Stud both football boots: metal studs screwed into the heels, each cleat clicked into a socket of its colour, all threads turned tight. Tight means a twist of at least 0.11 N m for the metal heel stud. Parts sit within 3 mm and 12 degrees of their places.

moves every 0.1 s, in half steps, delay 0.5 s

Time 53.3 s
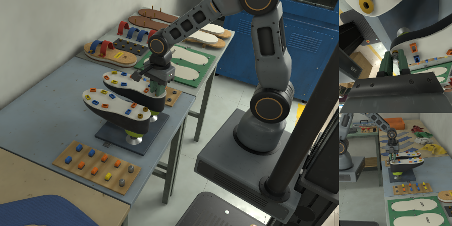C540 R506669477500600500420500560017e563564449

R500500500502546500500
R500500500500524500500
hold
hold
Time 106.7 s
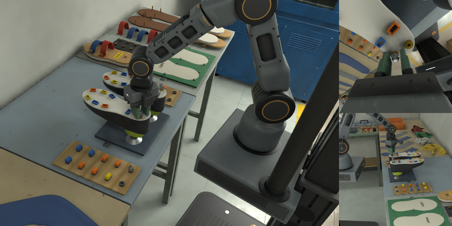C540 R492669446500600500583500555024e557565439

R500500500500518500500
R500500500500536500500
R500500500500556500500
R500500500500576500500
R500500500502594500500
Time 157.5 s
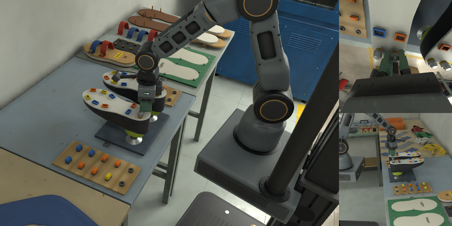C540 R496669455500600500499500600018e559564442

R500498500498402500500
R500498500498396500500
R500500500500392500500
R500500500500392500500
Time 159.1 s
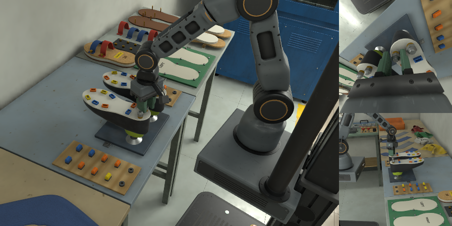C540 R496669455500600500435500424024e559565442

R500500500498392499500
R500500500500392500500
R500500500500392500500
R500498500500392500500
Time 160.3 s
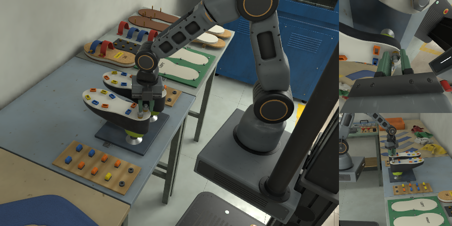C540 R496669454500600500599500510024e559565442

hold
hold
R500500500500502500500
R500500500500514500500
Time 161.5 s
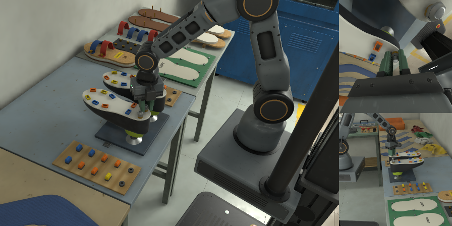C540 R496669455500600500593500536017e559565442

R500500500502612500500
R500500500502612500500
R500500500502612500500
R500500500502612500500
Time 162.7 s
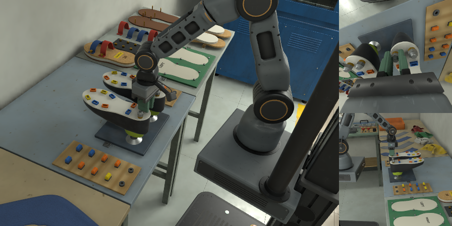C540 R496670455500600500442500418017e559565442

R500500500502582500500
R500500500500564500500
R500500500500552500500
R500500500502542500500
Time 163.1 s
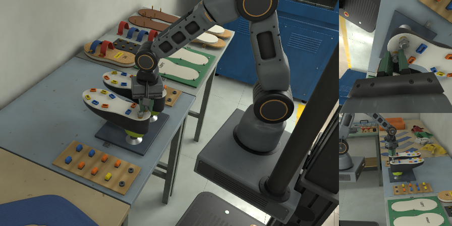C540 R496670455500600499400500490017e559565442

R500500500500536500500
R500500500500530498500
R500500500500524498500
R500500500500516500500
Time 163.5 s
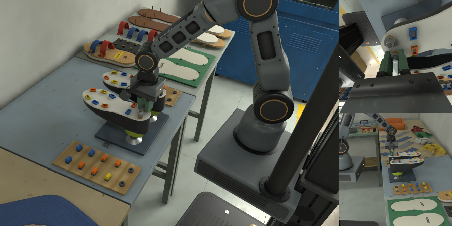C540 R496670455499600499414500552017e559565442

hold
hold
R500500500500500500510
R500500500500500500507
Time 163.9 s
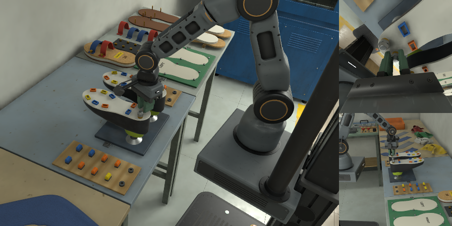C540 R496670455500600500432500573017e559565442

hold
hold
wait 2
R500498500
R500486500
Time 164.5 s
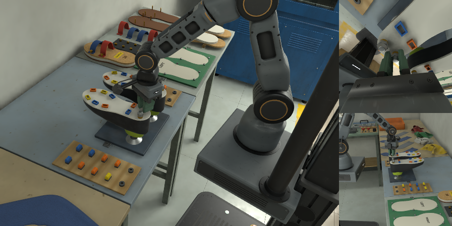C540 R496670455500600500437500578017e559565442

R500472498
R488460476500496500500
R473456449500490500503
R459470424500484500500
R450490407500480500500
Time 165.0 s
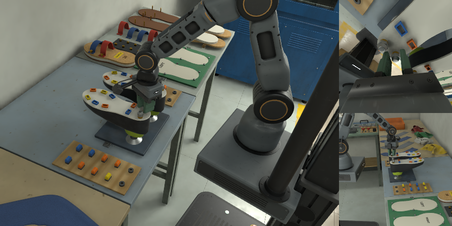C540 R496670455500600500437500578024e559565442

R447512402500476500500
R449528403500474500503
R453544409498472500503
R454560414498472500503
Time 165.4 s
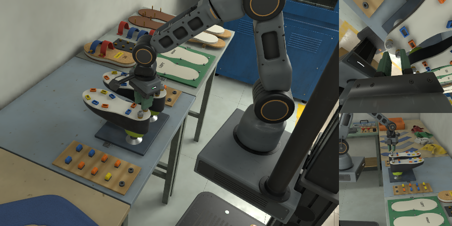C540 R493661449500600500435500576024e562563440

R461578425498474500500
R468590438498476500500
R477596456500480500500
R486596475500484500500
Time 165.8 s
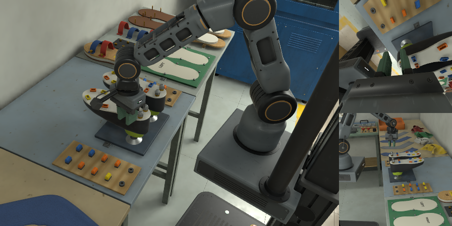C540 R483662431500600500424500565024e553567433

R493578487
R497552497499498502500
R500528500
R500512500
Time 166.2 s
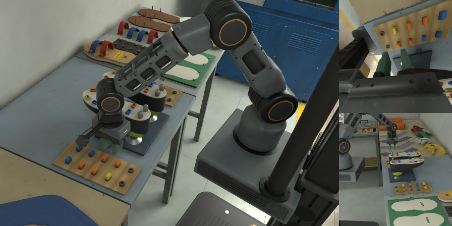C540 R473679411500600500411500546027e539578425

hold
hold
R500500502
hold
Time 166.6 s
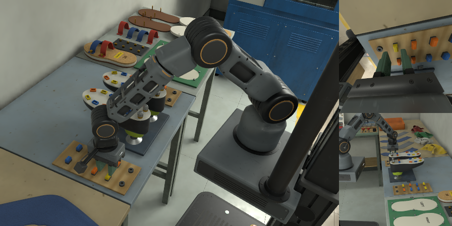C540 R470694407501600500408500539027e531588421

hold
R500512502
R499524502500498498500
R499528502
R500528502
R500520500
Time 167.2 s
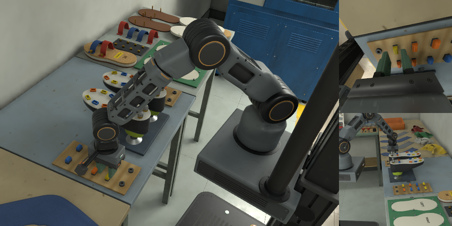C540 R470697407500600500408500539027e530589421

R500512500500500502473
hold
hold
hold
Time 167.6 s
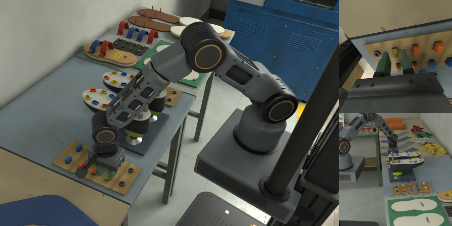C540 R470701408501600499408501538027e528591421

hold
hold
R500498500
R500484500
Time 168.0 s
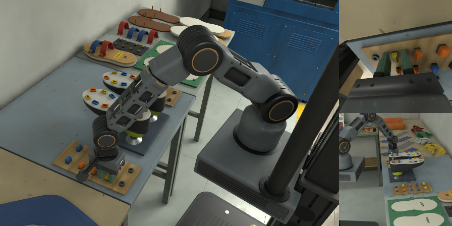C540 R470704408500600500408500538027e527593421

R500464502500498500500
R499436506500488498500
R497414513500474498500
R495402528500456500500
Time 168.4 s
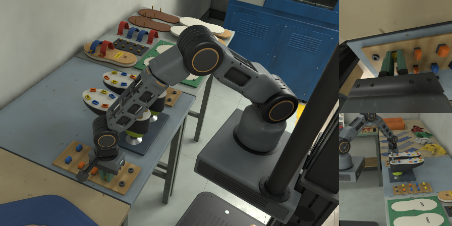C540 R470704408500600500408500538011e527593421

R490398544500442500500
R487406563500434500500
R484420578500430500500
R483434591500426498500
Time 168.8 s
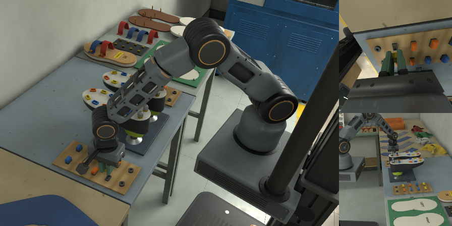C540 R470694409500600499405500532011e530588422

R481446599500424498500
R479458606500424500500
R477468609500426500500
R478480610500432500500
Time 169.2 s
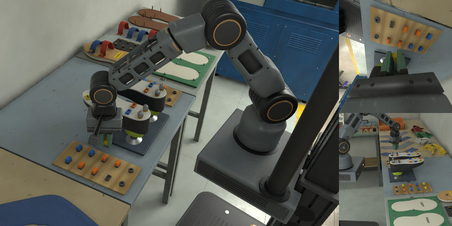C540 R468672420500600500401500487011e538578428

R478490610500438500500
R478500604500450502500
R483508591500466502500
R489516563500482500500
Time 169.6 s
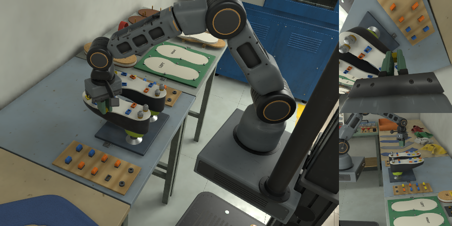C540 R464662440500600500420500441011e541576437

R494518534
R496512516
hold
hold
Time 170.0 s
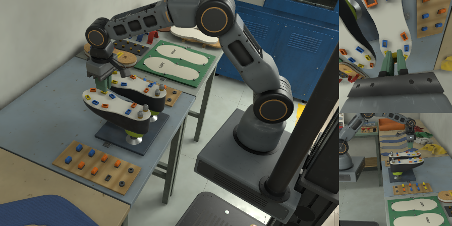C540 R460659467500600500457500410011e537580447

R500500500
hold
hold
hold
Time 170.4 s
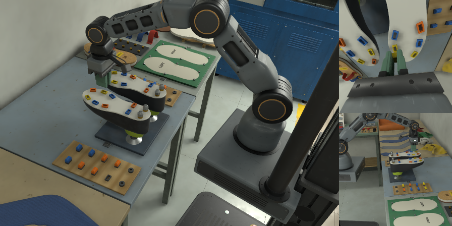C540 R458662474500600500462500408011e535583452

R500510500
R500520500500502502500
R500524500
R502522500
R500518500
R500514500
R500516500
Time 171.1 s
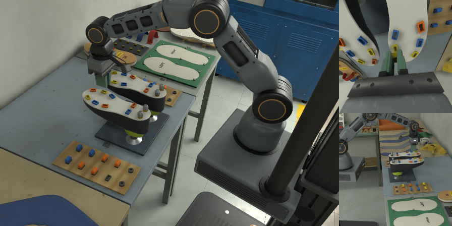C540 R458663474500600500462500408011e534584452

R500520500
R500524500
R500532500
hold
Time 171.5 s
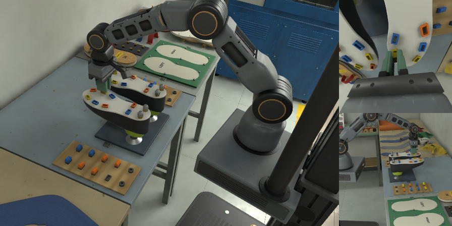C540 R458668474500600500461500408011e533585452

hold
R500520500
R500508500
R500502500
